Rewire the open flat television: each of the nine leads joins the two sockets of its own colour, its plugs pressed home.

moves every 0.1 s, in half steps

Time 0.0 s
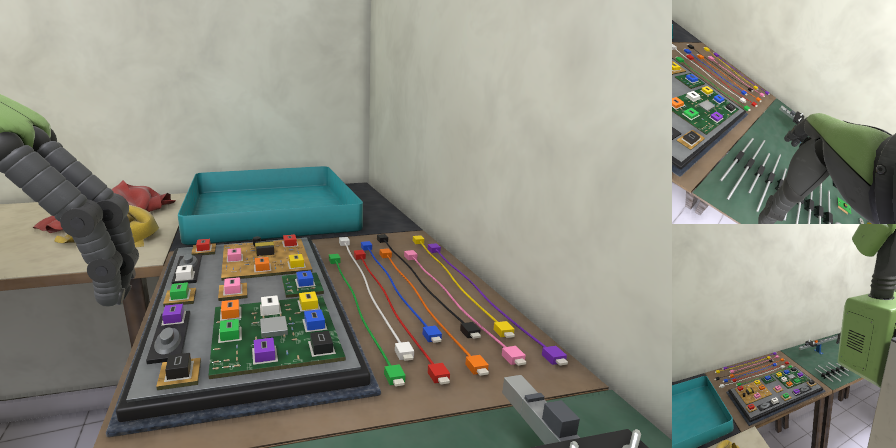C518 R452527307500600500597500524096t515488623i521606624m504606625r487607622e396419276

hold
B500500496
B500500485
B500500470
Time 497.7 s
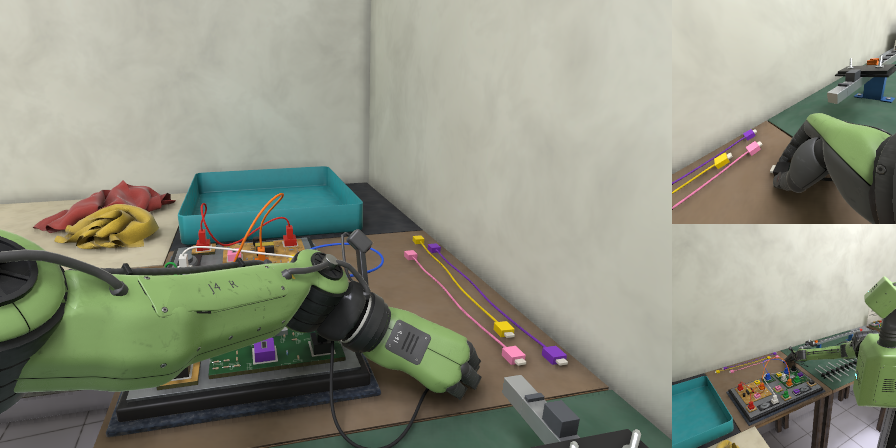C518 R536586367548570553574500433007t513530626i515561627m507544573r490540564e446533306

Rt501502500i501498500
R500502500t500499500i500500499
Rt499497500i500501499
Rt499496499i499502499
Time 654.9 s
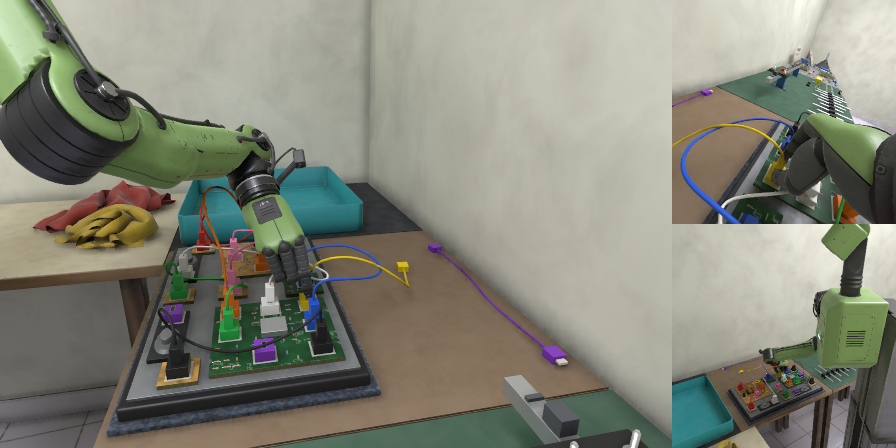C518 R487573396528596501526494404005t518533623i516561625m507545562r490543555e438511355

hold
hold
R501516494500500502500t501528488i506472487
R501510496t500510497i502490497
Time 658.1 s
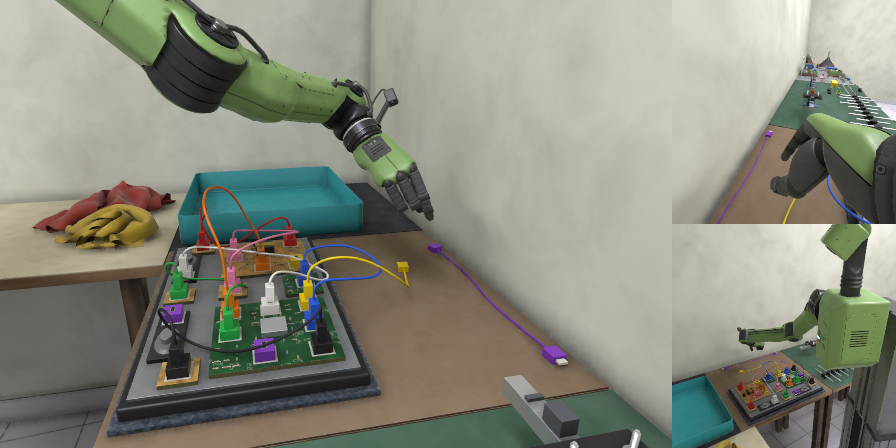C518 R533552420551586506517497401016t515525625i515568625m507544574r490540566e459497387

B500500537
B500500517
R501502494
R503502496
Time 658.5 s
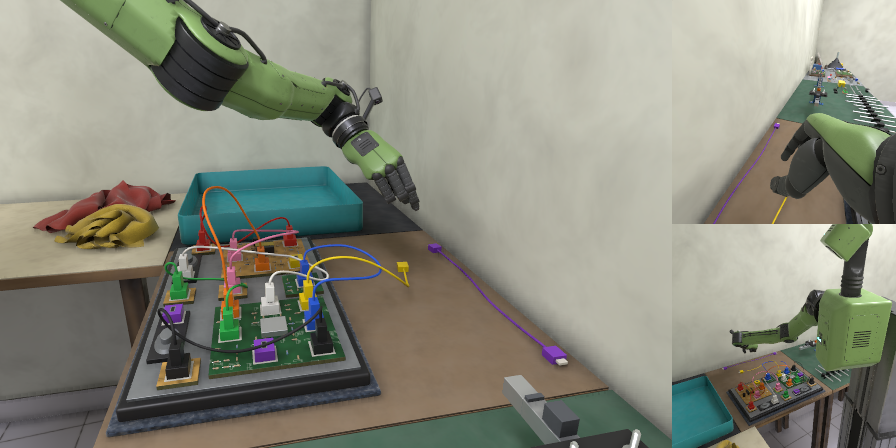C518 R529552433551585509523497403016t515525625i515568625m507544574r490540566e458497394

hold
hold
hold
R500502500
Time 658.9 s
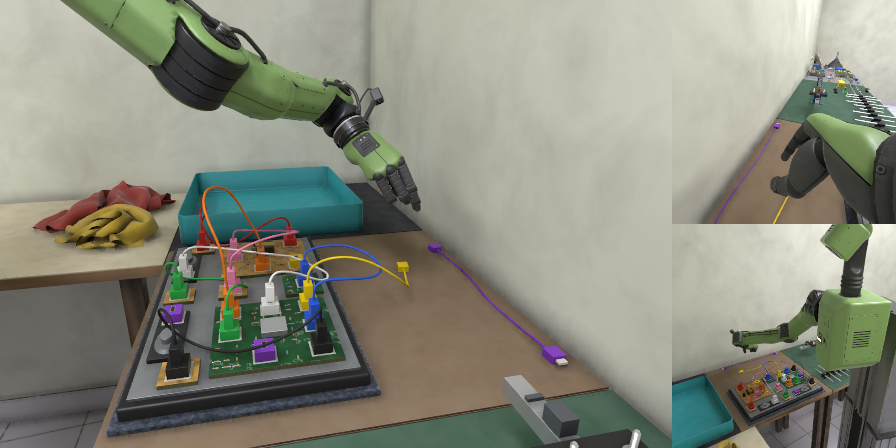C518 R530552432551585509523497403016t515525625i515568625m507544574r490540566e458497394

R500514500e500514500
R500528500e500528500
R500530500e500532500
R500518500e500520500
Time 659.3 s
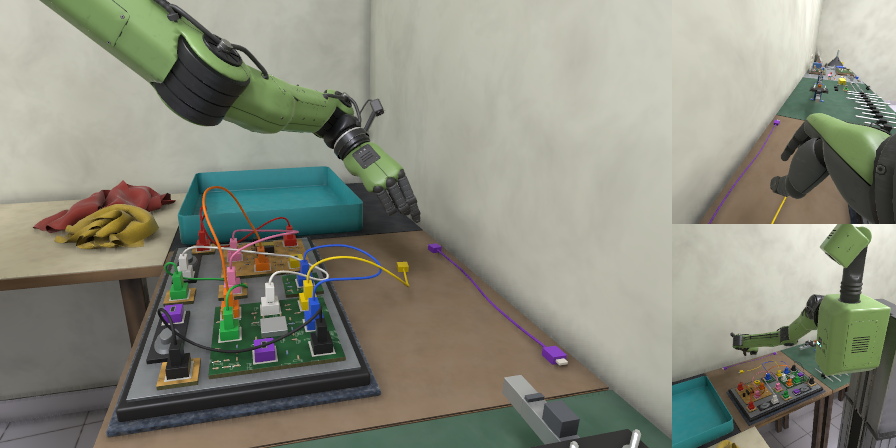C518 R530557432551586509523497403016t515525625i515568625m507544574r490540566e458501394

hold
R498500500
hold
hold
hold
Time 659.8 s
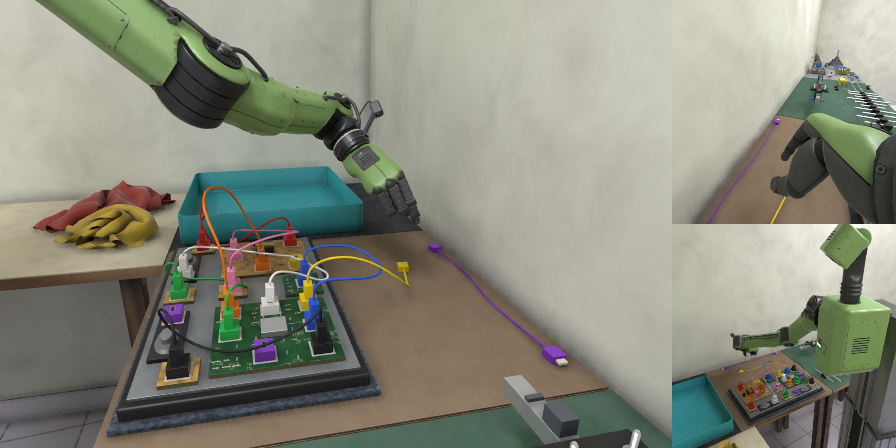C518 R530557432551585509523497403016t515525625i515568625m507544574r490540566e458502394

R500496498499486496500
R501492496495472493500
R503496494493456493500
R503504494493444493500
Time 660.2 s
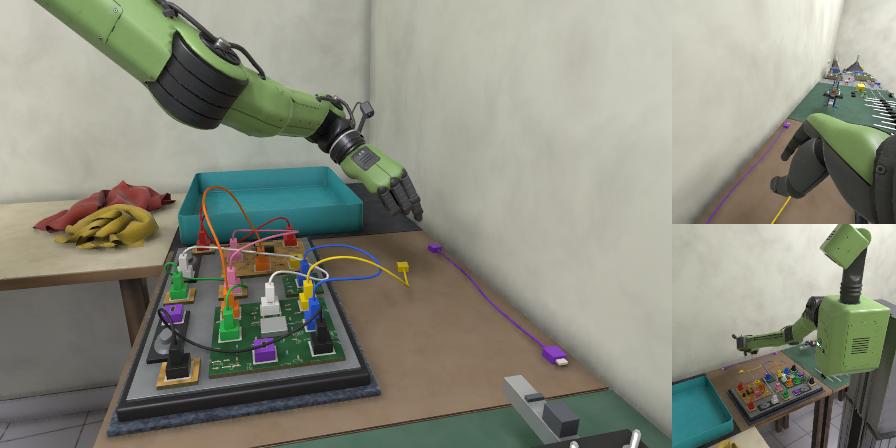C518 R530556432552584515536494407016t515525625i515568625m507544574r490540566e459501385

R503512496493440493500
R502514498493438495500
R502516498492438499500
R502516498492440501500
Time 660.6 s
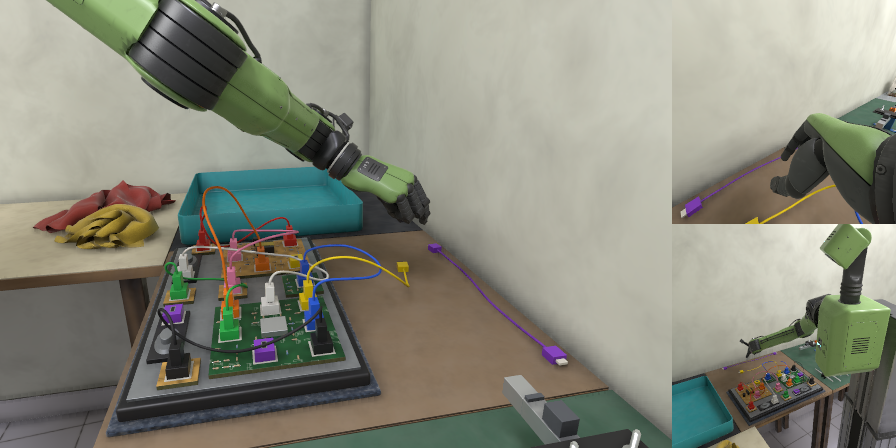C518 R531559432545583532573487433016t515525625i515568625m507544574r490540566e463494369

R502514500491440503500
R502514500493438505500
R502516500495440507500
R502518498498442510500
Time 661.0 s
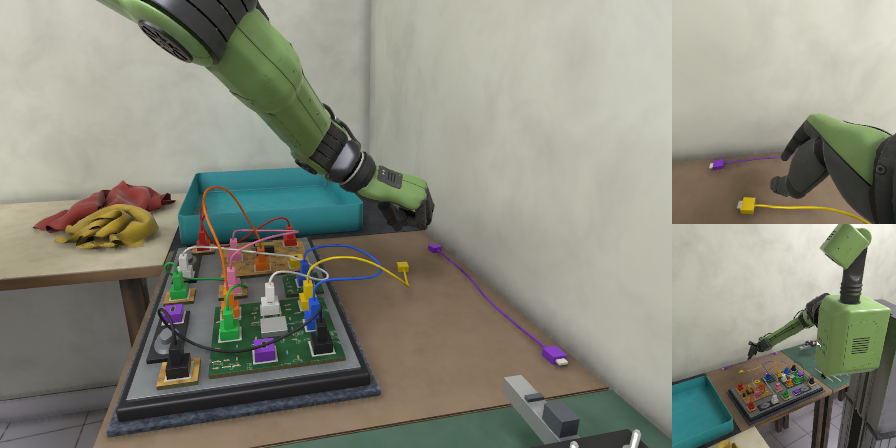C518 R530563432522587544597487478016t515525625i515568625m507544574r490540566e467483362

R504518499506448513500
R506518499514456515500
R504522499522468514500
R503526496530476513500
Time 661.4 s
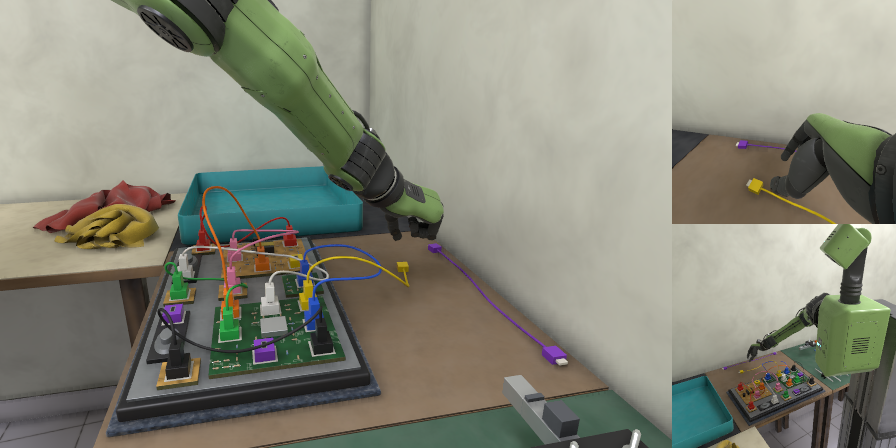C518 R531567432497583555599497510016t515525625i515568625m507544574r490540566e467483362

R501530496532488512500
R498534498531498509500
R498536500523508508500
R498536502511514508500
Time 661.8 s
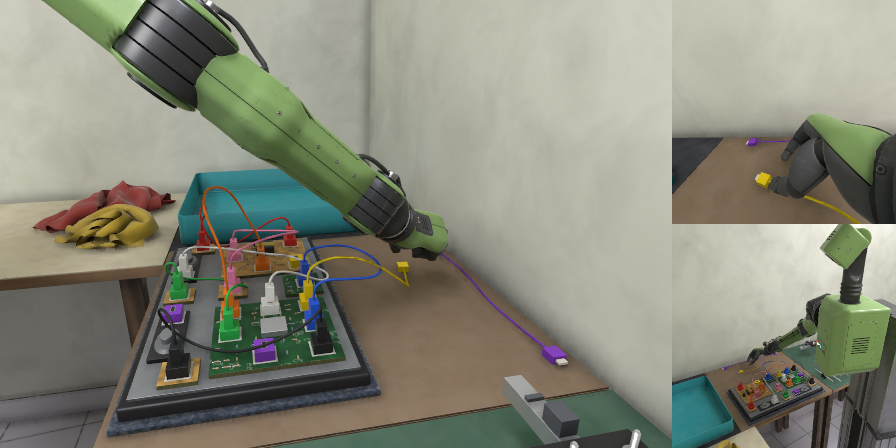C518 R530573431489569571599502513016t515525625i515568625m507544574r490540566e461496367

R498526502503514505500
R500514500502508502500
R500506500
hold
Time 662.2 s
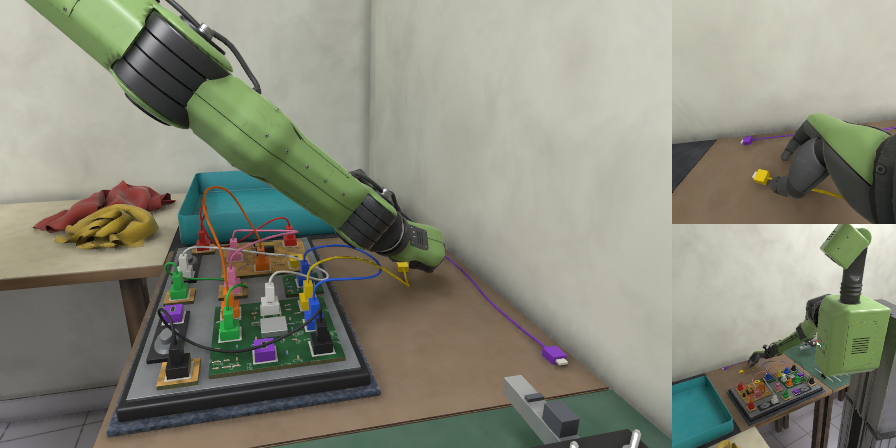C518 R530577432492568573600504506016t515525625i515568625m507544574r490540566e459500369

hold
hold
R498508512500504500500
R498518524500506498500
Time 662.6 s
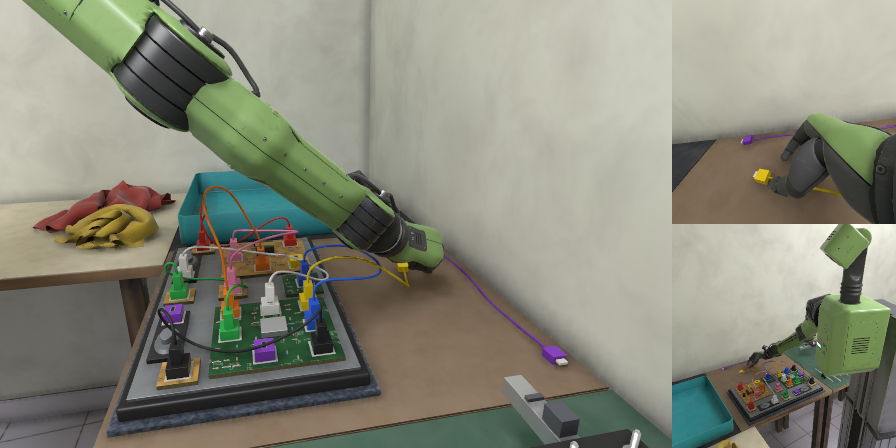C518 R530578433493568573600504505016t515525625i515568625m507544574r490540566e458500370

R496526534500508498500
R497530538501510496500
R498530536501508496500
R499526530501506496500
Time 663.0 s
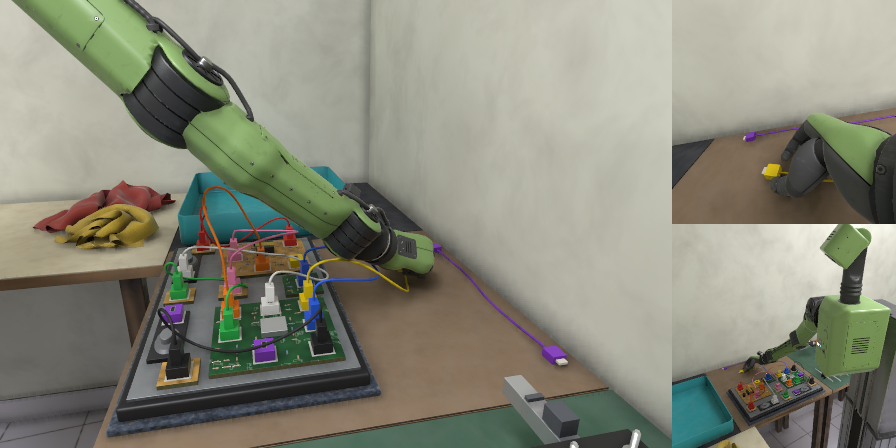C518 R530585441500567574600501499016t515525625i515568625m507544574r490540566e454506381

R499522518501504496500
R498516510500504498500
R499508506
Ri500501501
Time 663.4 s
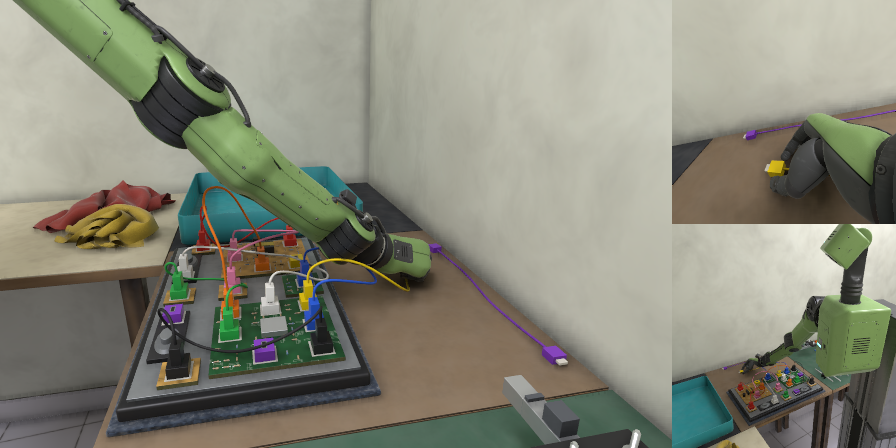C518 R530587443503567574600499496015t516525625i515568625m507544574r490540566e453508390

Rt498500500
Ri500501500
Rt498509500i500495500
Rt499511500
R500504502t499506500
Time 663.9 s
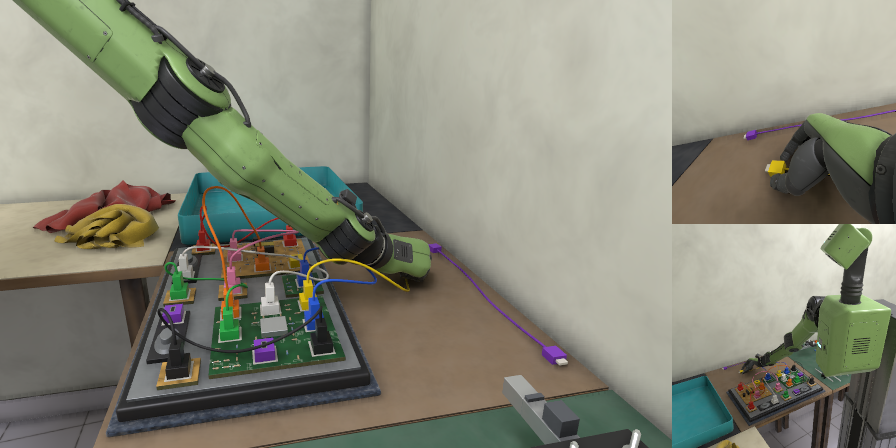C518 R530587443503567574600500496012t517528625i515566626m507544575r490540566e453508390

Rt498506499i500493499
Rt498505498
Rt499513496i501488496m500500498r500500498
Rt501519494i503482494m500500497r500500497
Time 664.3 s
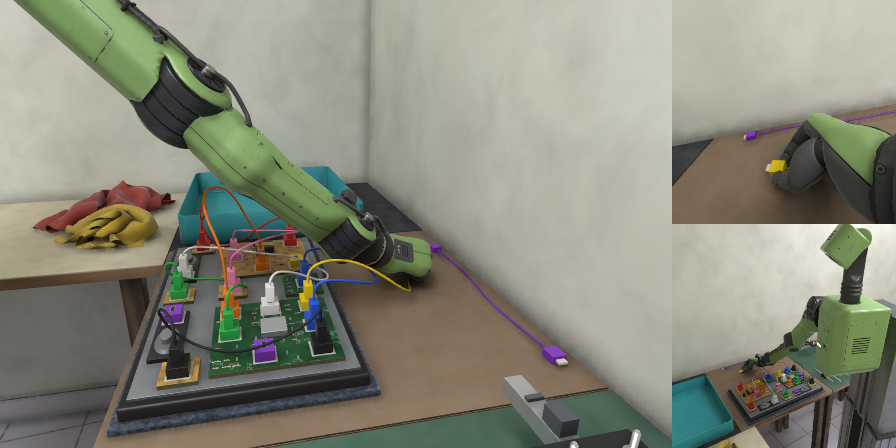C518 R530587443503567574600499496006t516533625i515564626m507544574r490540565e453508391

Rt501520493i503480493m500500497
Rm500500497r500500497
Rm500500497r500500497
Rm500500497
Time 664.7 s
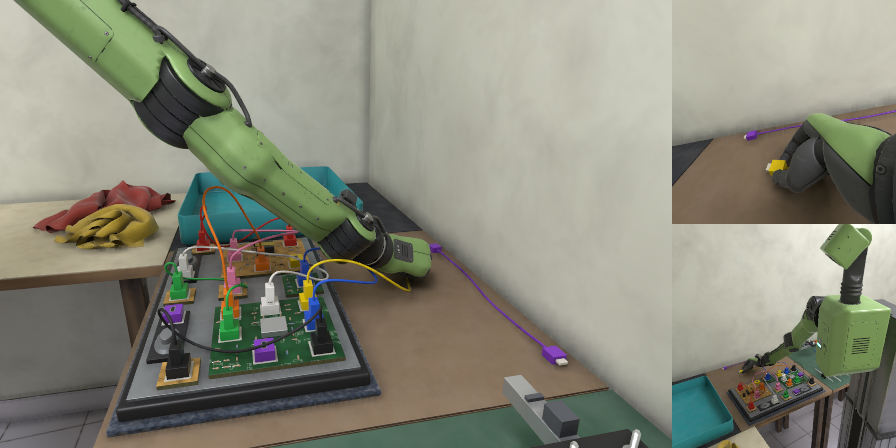C518 R530587443503567574600499496005t516534624i515563626m507544570r490540561e453508391

Rm500500497r500500497
hold
R500490500501492496500m500500497r500501497
R504464501502480490500
R504436501499466482500t501516495i503483495m500500497
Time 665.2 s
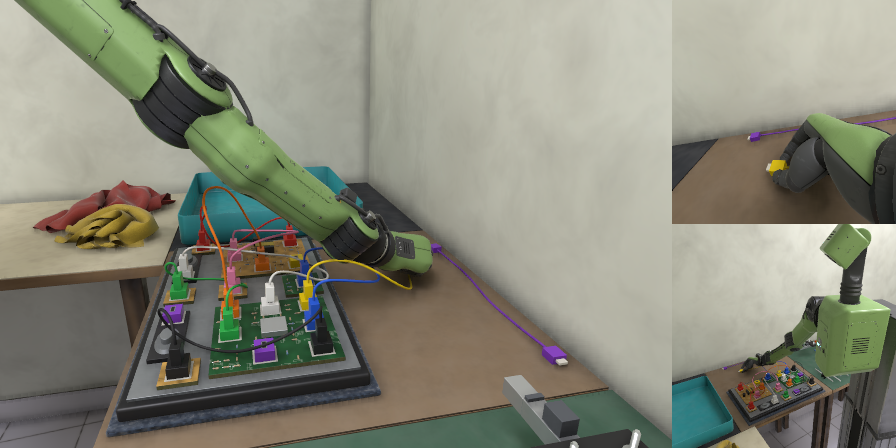C518 R530585443502566575600497500005t516534624i515563626m507544566r490541558e454507387

R492422497490454476500t501510497i502489497m500500497r500501499
R480424497481448470500t501509497
R470438499471448469500t501511497i502487496m500501498r500501499
R464454500467450468500t501513496i502486496r500501499
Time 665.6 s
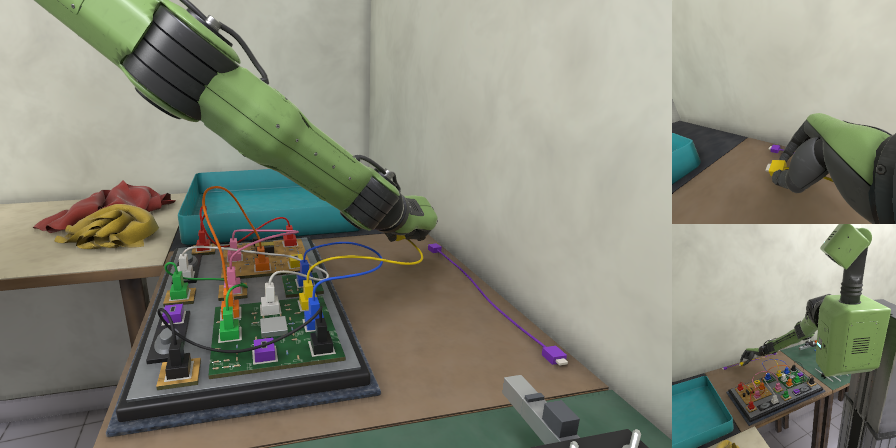C518 R527569442490577563589479540006t516533625i515563626m507545563r490542556e461496369

R458464499465452469500t501516495i502484495
R454472498463454469500t502518494i503483494
R452478498463454469500t502519493i503481493
R452482498463452469500
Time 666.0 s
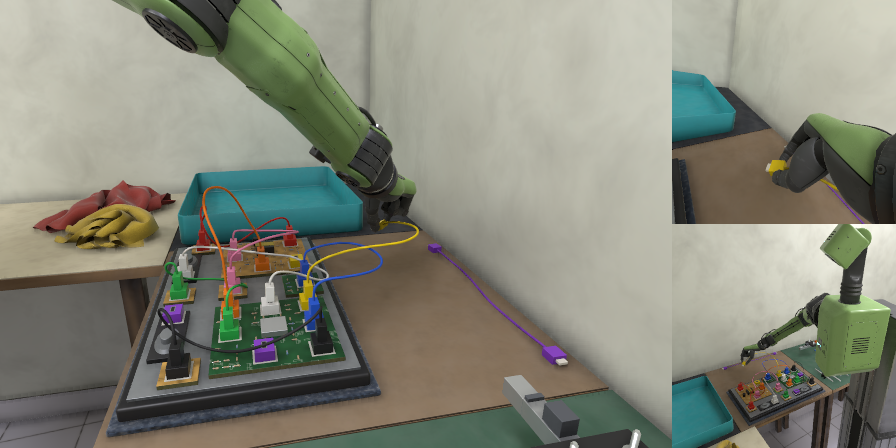C518 R517563441493593536564476573005t516534625i516563626m507545562r490543555e469480362

R450486497462452471500
R450490495464452471500
R452494496464452473500
R454494496462452473500
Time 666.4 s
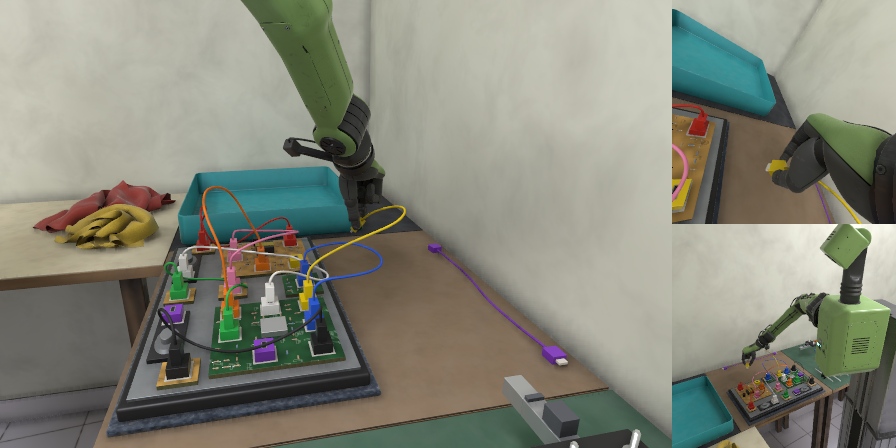C518 R507562439507599509529489595005t516534624i515563626m507545562r490543555e475464366

R460494497462452473500
R460498499462454471500
R458502499463456467500
R454506496471464470500
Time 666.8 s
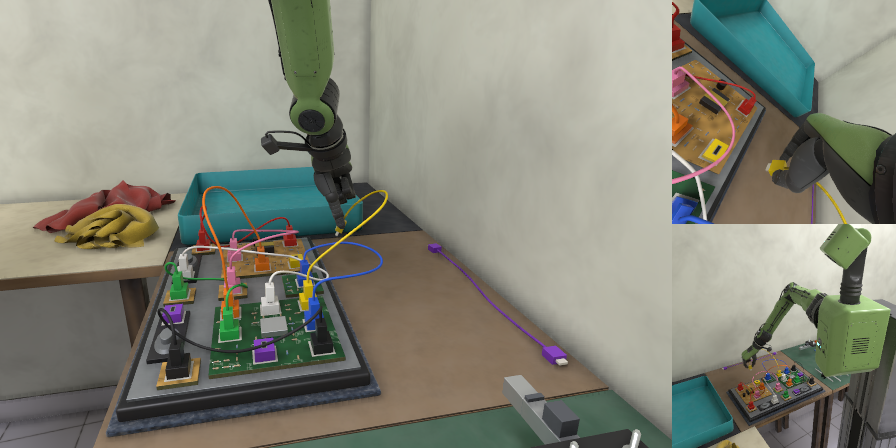C518 R499561438530595488495514599005t516534624i515563626m507545562r490543555e480450381

R455508492483476483500
R453508490489482492500t501516495i503484495
R453506488492484497500t501510497i502489497
R455508488499490506500t500509498i501491498
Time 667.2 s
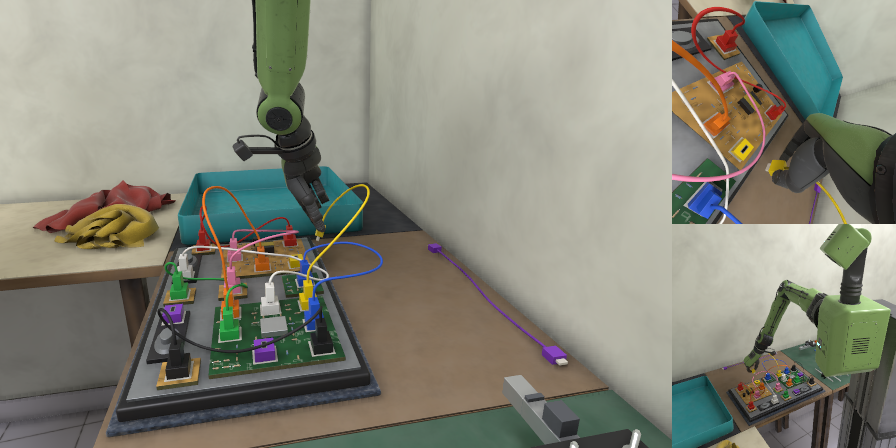C518 R490563435541590485481525595006t516533624i516563626m507545562r490543555e480448386

R460514487508502522500i501491497
R470514489516510527500
R481510493517512521500
R490506496512510514500
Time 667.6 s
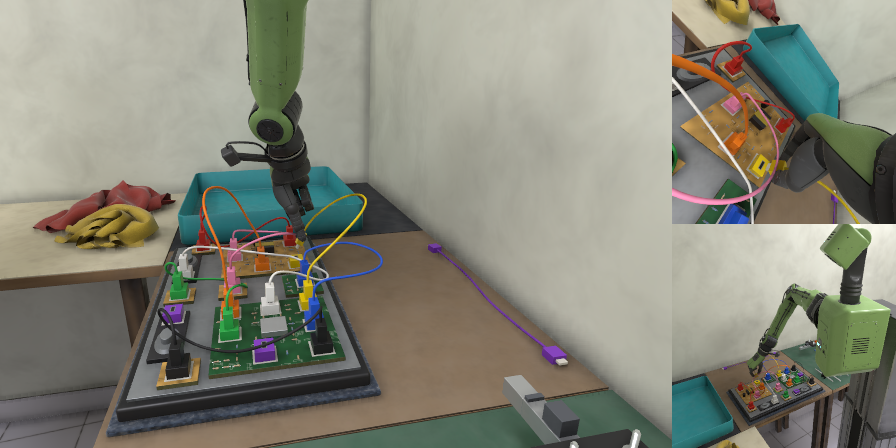C518 R482566433527596491482514597006t516533625i515563625m507545562r490543555e479454375

R494504501507508507500
R496502501504504503500
hold
hold
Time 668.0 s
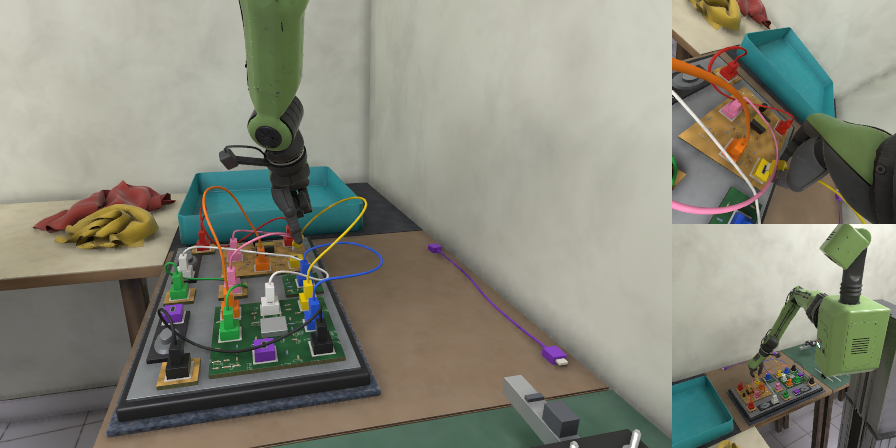C518 R481566433523597493485510598006t516533625i515563625m507545562r490543555e478456372

hold
R504504501507498507500
R506506499512498514500
R509508495515496517500
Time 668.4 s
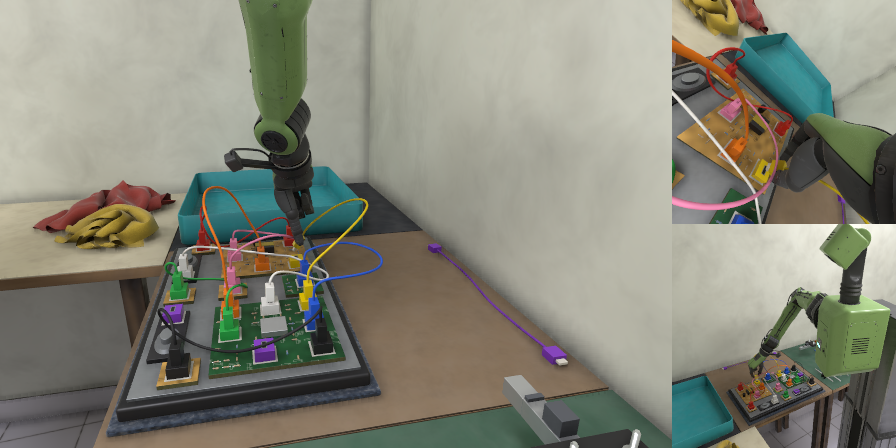C518 R482567434518598498484505599006t516533625i515563625m507545562r490543555e477459369

R507506493516496515500
R503506496511498506500
R498508500505500495500t500510497
R496510501502502490500
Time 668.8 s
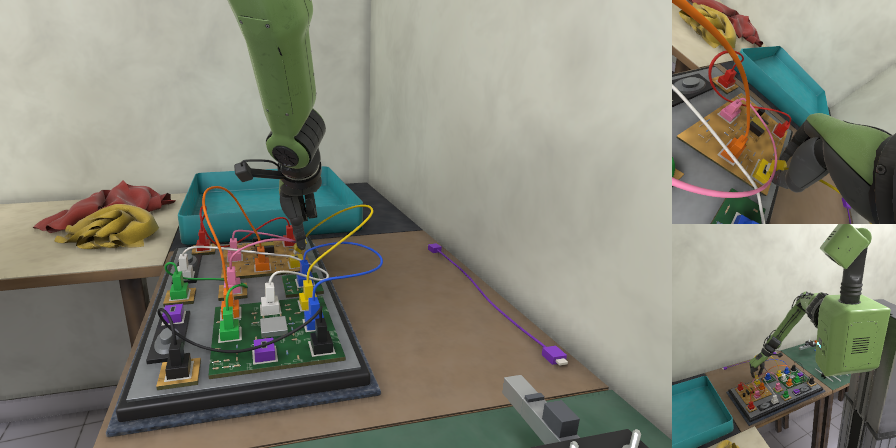C518 R483568433512599506482496598006t516533625i515563625m507545562r490543555e474464363

R496510501502502490500
R496508499503500492500
R498504500
R498502500500500498500
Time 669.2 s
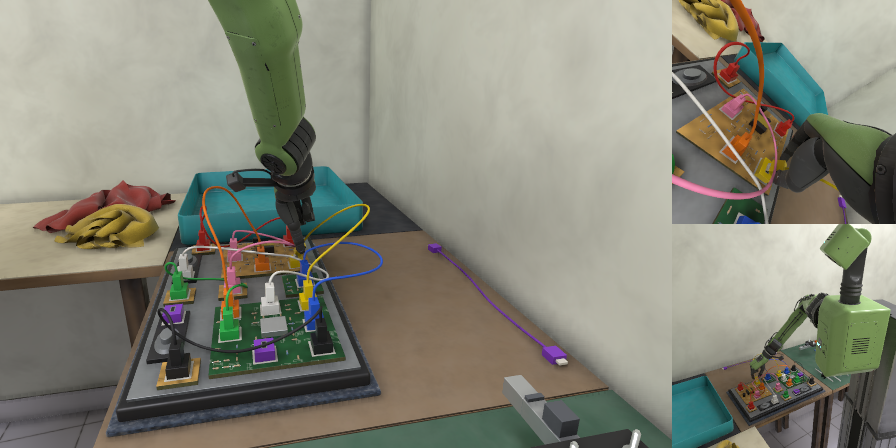C518 R482570433519598508482495598006t516533625i515563625m507545562r490543555e473468360

R498502500
R496502499
R494500497500500502500t501512496i502488497
R492500497t501514495i502486496
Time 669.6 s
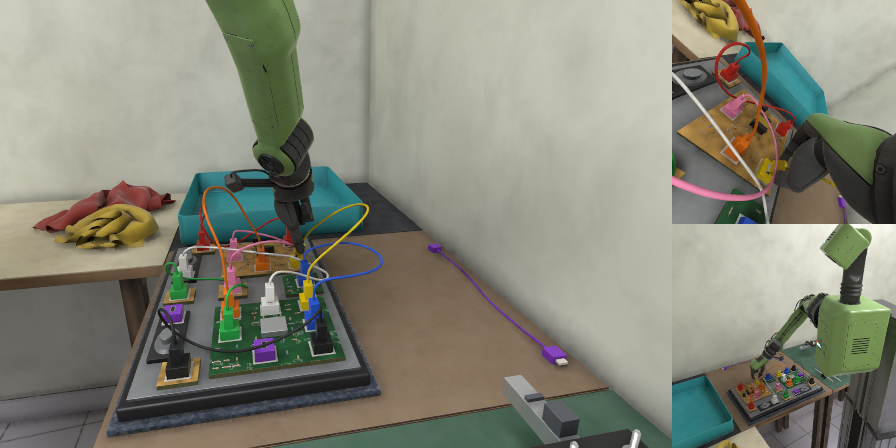C518 R482570433519598508482496598006t515533625i515563625m507545562r490543555e473468360

R492500497500500502500t502515495i503484495
R490500498497500504500t502517495i503483495
R489502496t502519494i503481494
R487504496t503519493i503480493
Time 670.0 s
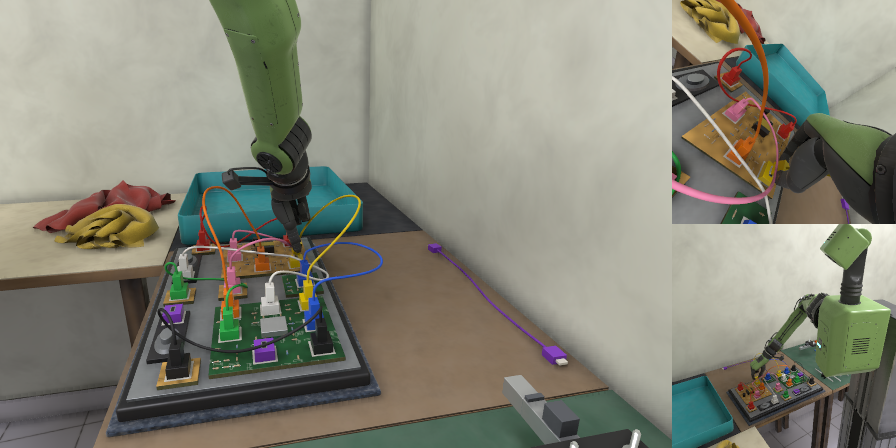C518 R480570433517598507482496598005t513534624i515563626m507545562r490543555e473467360

R487504496
R489504496500500500500
R494504497
R498502498
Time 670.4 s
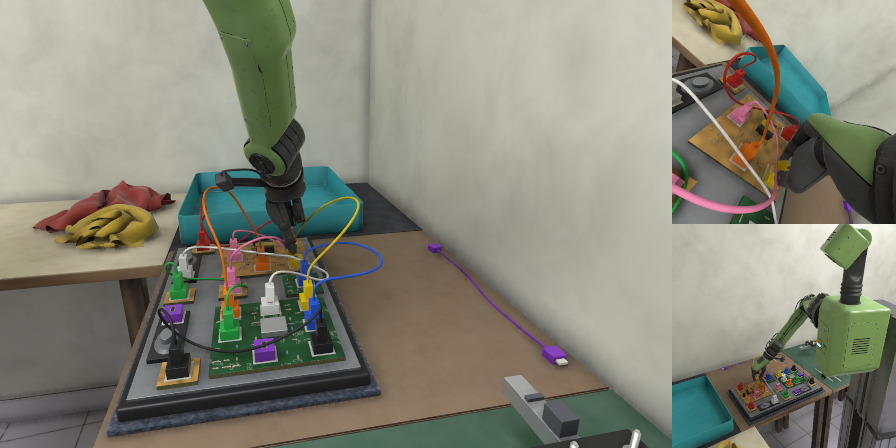C518 R478570433517598507482496598005t513534624i515563625m507545562r490543555e472468359

R503502496
R505502497
R505502497
hold
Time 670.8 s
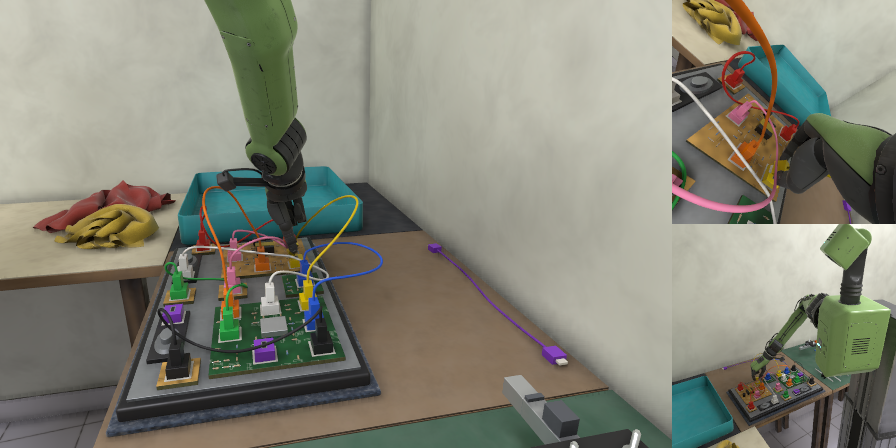C518 R479570433517598507482496598005t513534624i515563625m507545562r490543555e473468360

hold
hold
hold
hold
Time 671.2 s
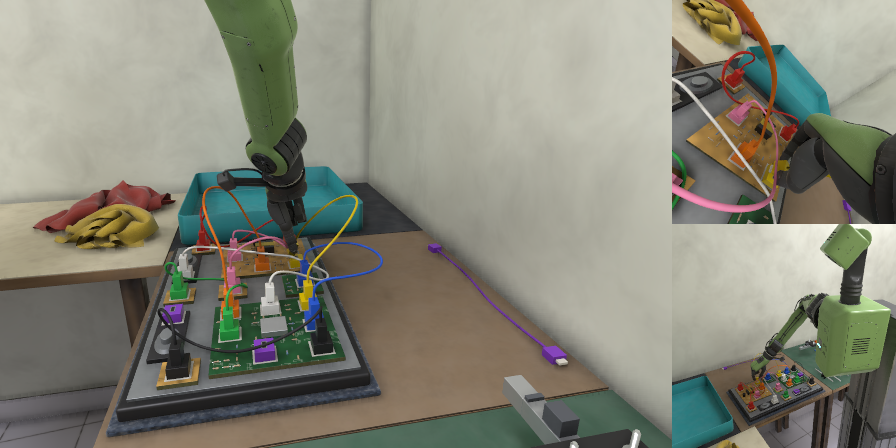C518 R479570433517598507482496598005t513534624i515563625m507545562r490543555e473468360

hold
hold
hold
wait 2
R500498500496506499500
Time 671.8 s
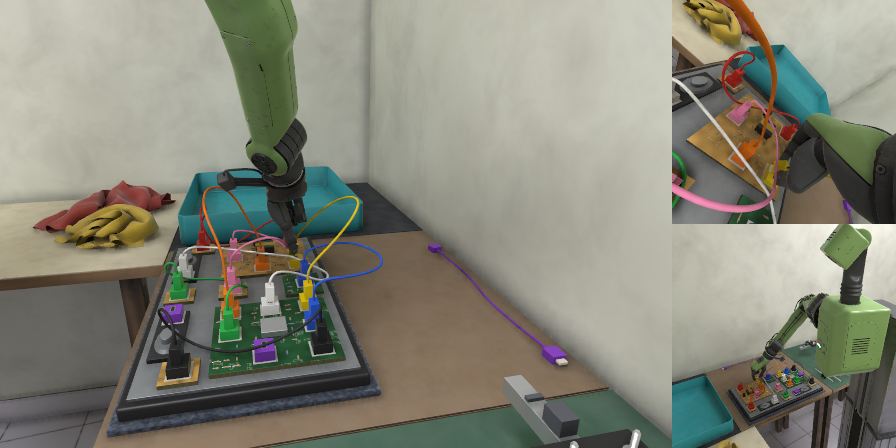C518 R479570433517598507482496598005t513534624i515563625m507545562r490543555e473468360

R500494502494510497500t503517494i503482494
R506492503494508499500t503516495i503483495
R510494504t502511497i502488497
R512498502500500498500t501507498i501492498
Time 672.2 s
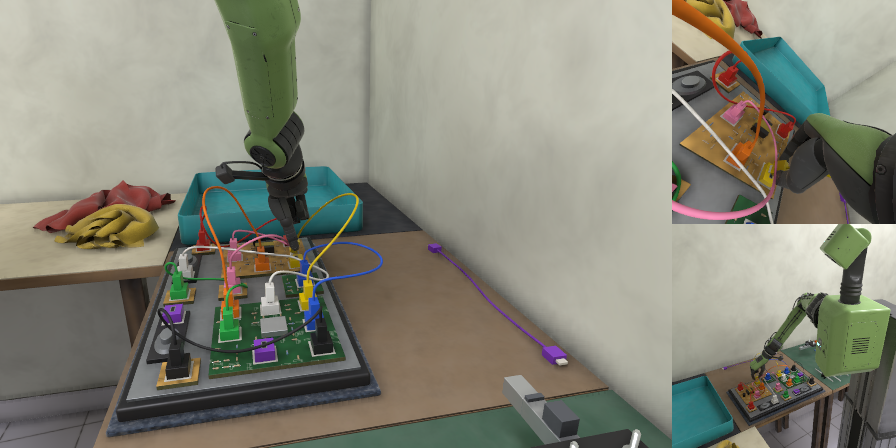C518 R479569433518598503487500599005t514534624i515563626m507545562r490543555e474465362

R512502500503500496500m499499502r500500501
R508502499503500496500t501507498r500499502
R502502500i501492498m500499502
R500502502500500498500
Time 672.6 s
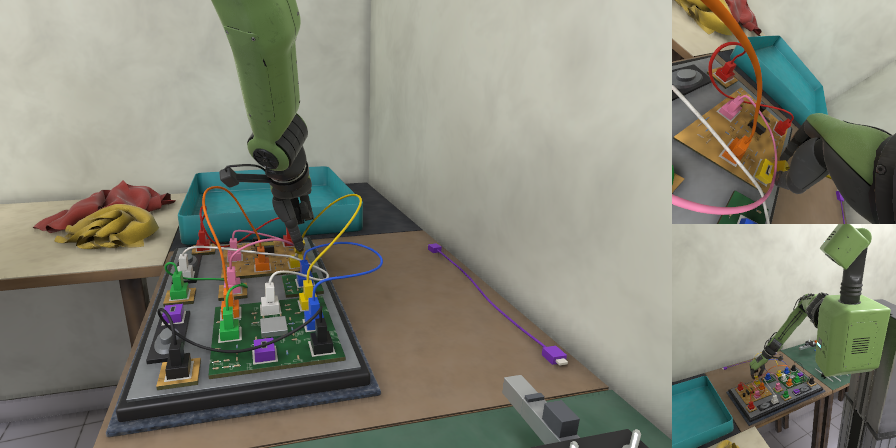C518 R482570433520598504487498599006t514533624i515564626m506544564r490542557e473466361

hold
hold
hold
Rm500500502r500500501
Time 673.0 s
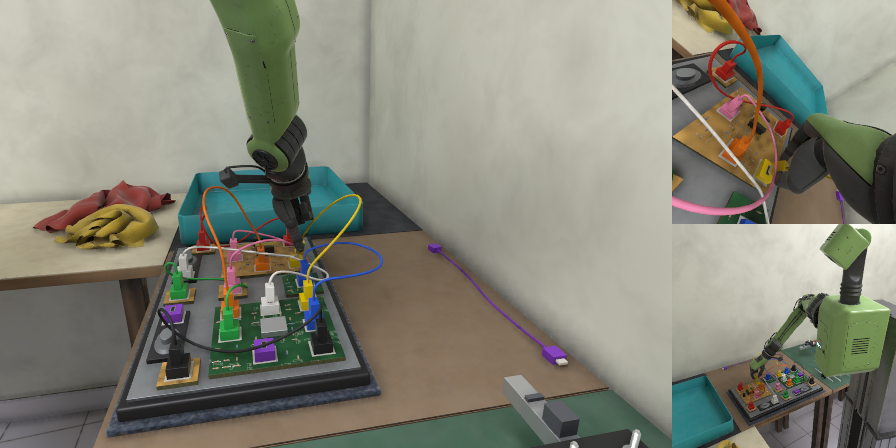C518 R482570433521598504487499599006t514533624i515564626m507544565r490542558e473467361

hold
hold
hold
hold
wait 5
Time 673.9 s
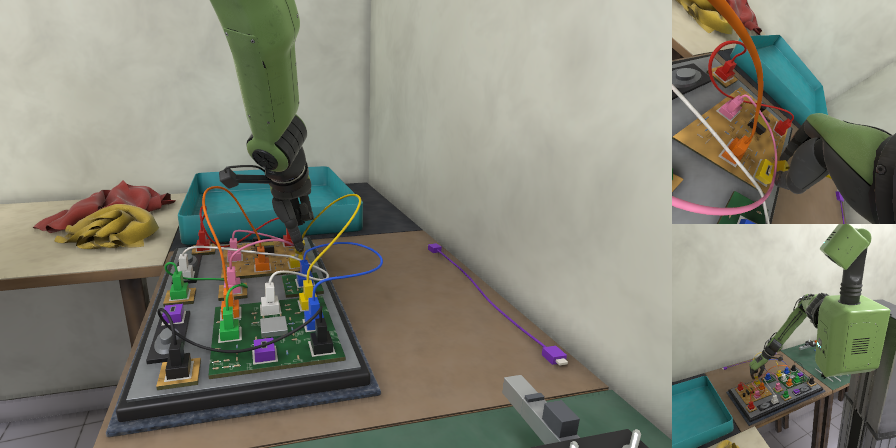C518 R482570433521598504487499599006t514533624i515564626m507544566r490542558e473467361

hold
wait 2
R500500500500500498500
R498502500503500496500
R498504502
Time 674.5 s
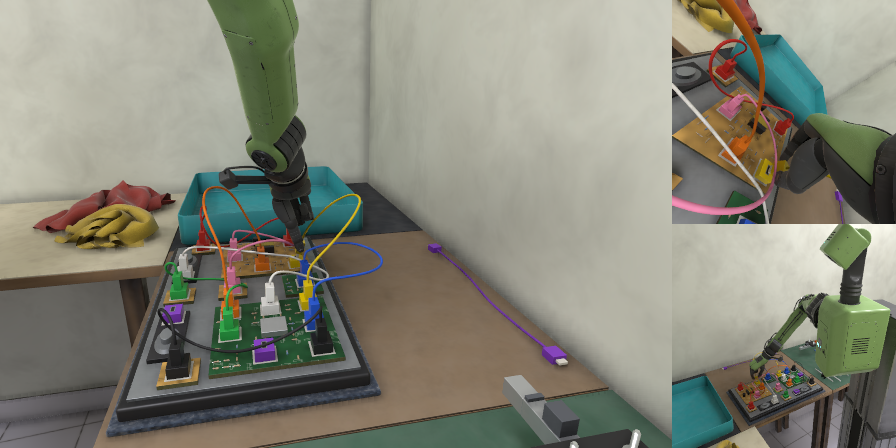C518 R482570433522597505487498599006t514533624i515564626m507544566r490542558e472468360

R498504500502500498500
R498504500500500498500
R498502500500500498500t502509498i502491498
Rt502510497i501490497m500501499r500500499
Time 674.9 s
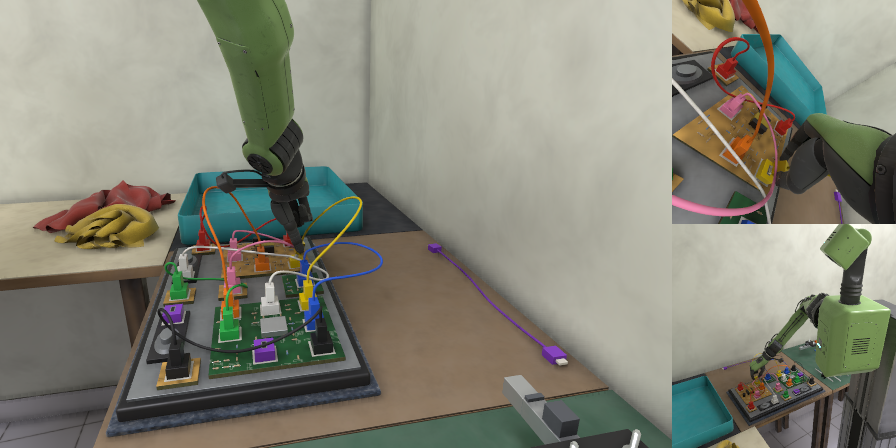C518 R481571433523597505487498599006t513533624i515563626m507544566r490542558e472469359

Rt503511497i502489497m500501498
R500502498t503513496i502488496r500501498
Rt503514496i502487496m500500498
Ri502486496
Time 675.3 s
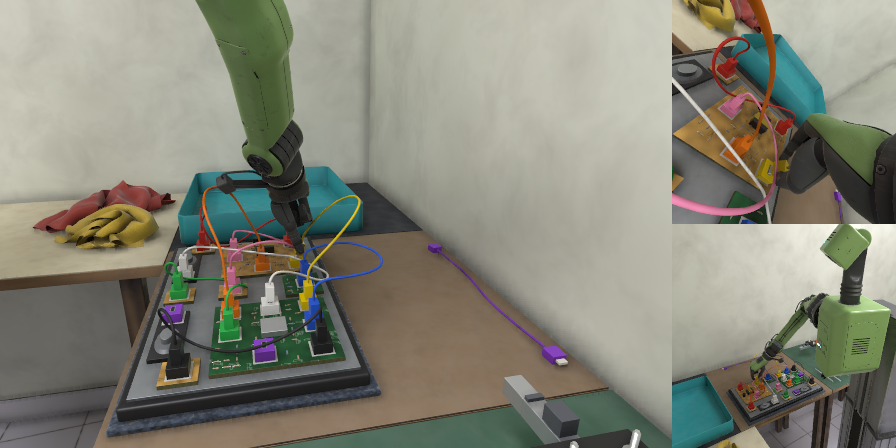C518 R481571433523597506487498599006t513533624i516563626m507545564r490543556e472470359

Rt503514496
hold
hold
hold
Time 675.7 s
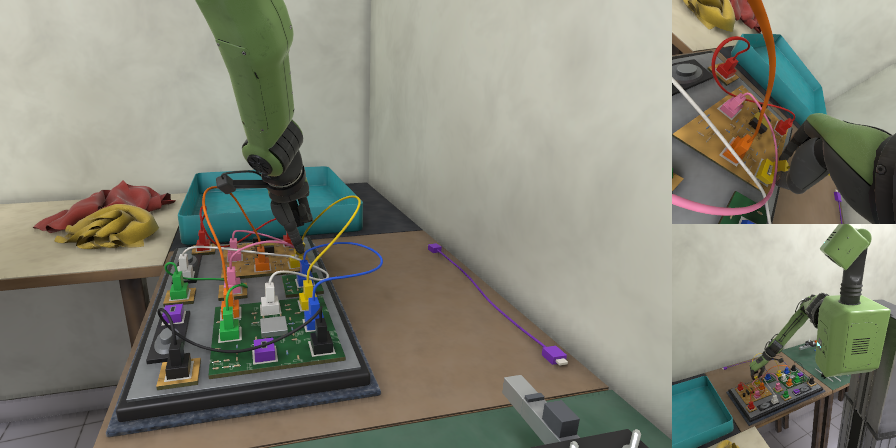C518 R481571433523597506487497599005t513533624i516563626m507545563r490543556e472470359

hold
hold
hold
R498500500500504500500
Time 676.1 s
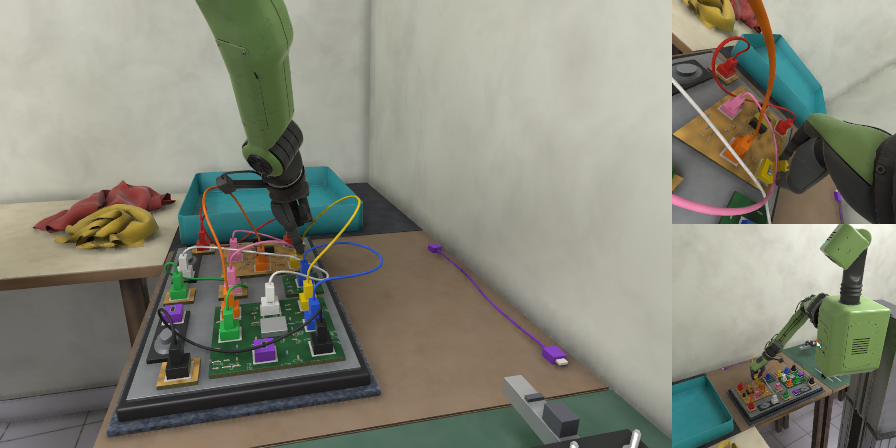C518 R481571433523597506487497599005t513533624i516563626m507545563r490543556e472470359

R496500499500508500500
R496500497500510502500
R498502498499510504500
R498502498501506504500
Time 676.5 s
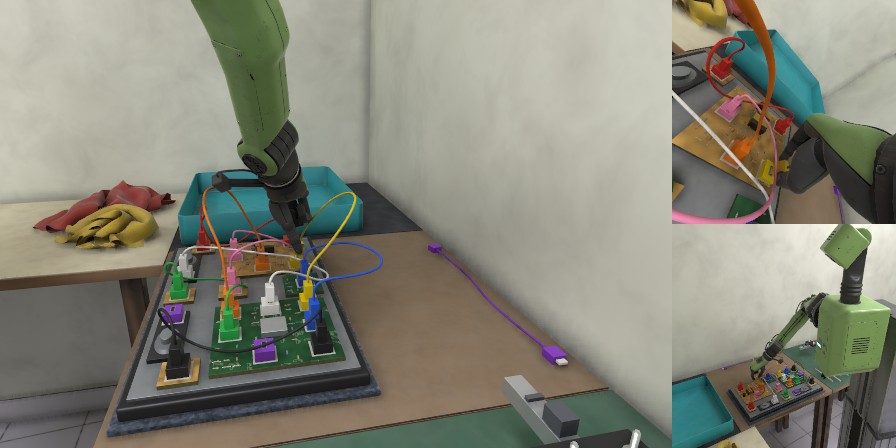C518 R481571433522597504493497600005t513533624i516563626m507545563r490543556e471470358

R498502500501502504500
R498502498501500504500
R498502498501500504500
hold
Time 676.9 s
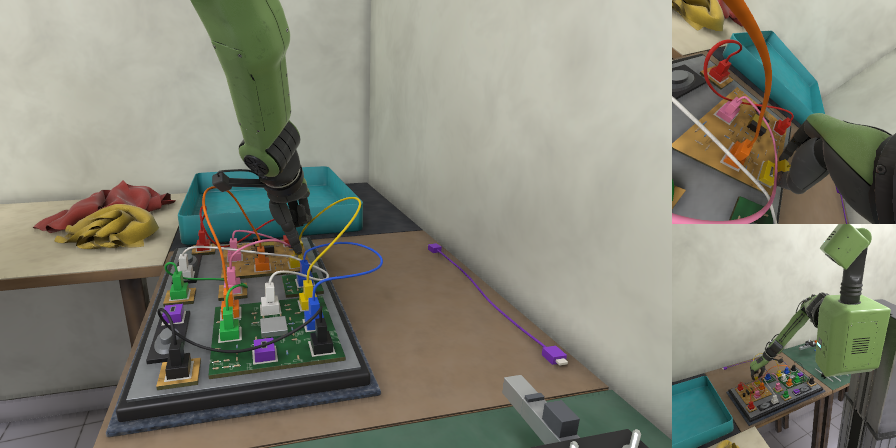C518 R480571433519598505494496600005t512533624i516563626m507545563r490543556e471470358

hold
hold
R498500500
R500498502
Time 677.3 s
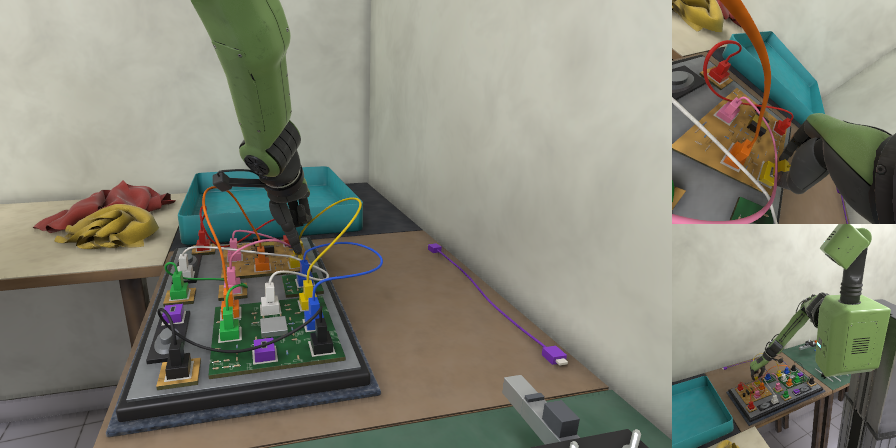C518 R480571433519598505494496600005t512533624i516563626m507545563r490543556e471470358

R500498502500500502500
R498498502499500504500
Rt504510498i501490497
R498500502502500502500t503507499i500493498
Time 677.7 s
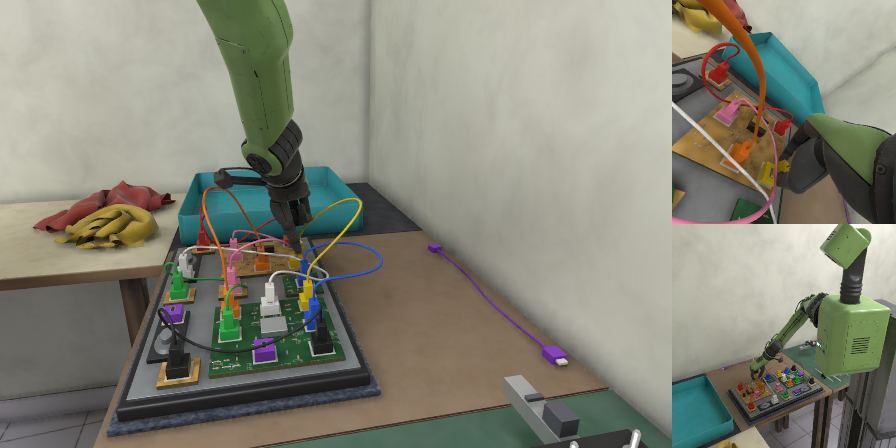C518 R480571433518598505494496600006t512533624i516563626m507545563r490543556e472469359

R498502502m500500501r500500501
R498504500502500500500t504509498i501492498
Rt504511497i502490497
R500504498t504513497i502489497
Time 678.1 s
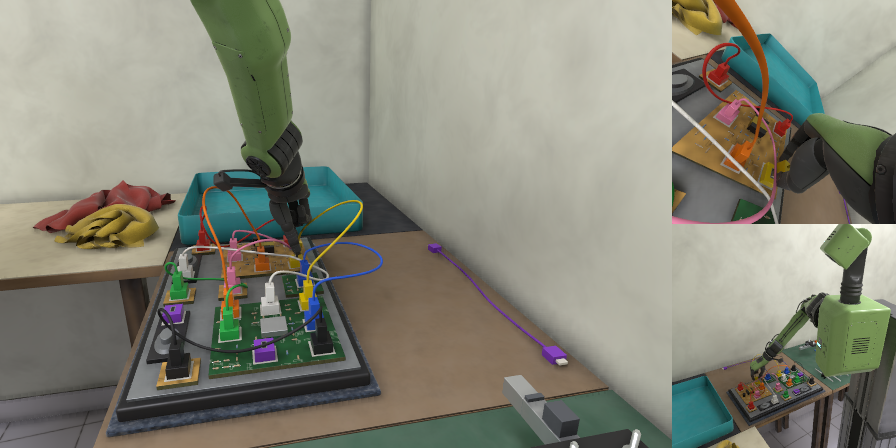C518 R480571433517598506494495600006t512532625i516563626m507544564r490543557e471470358

Rt504514496i502488496m500500499r500500499
Rt504515496i502487496
Rt504515495i502486495
hold
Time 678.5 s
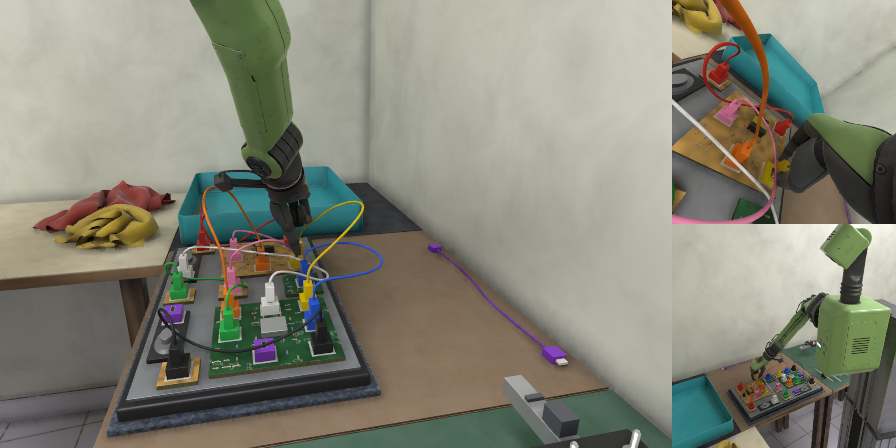C518 R480571433517598506494495600006t513533625i516562626m507544563r490543556e471470358

R498502500
Ri501486496
hold
hold
